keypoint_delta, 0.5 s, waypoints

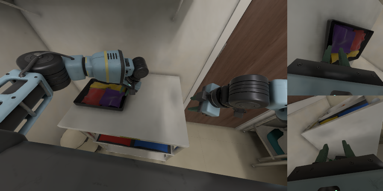R 227 364 259, -19 87 45, -37 36 -86, 45. L -119 425 385, -49 87 9, -86 -49 13, 23. Base. Head 8 50. Camera 518, 0 76 65, 100 0 0

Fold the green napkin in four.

L479467501527514527542509519 B500500500
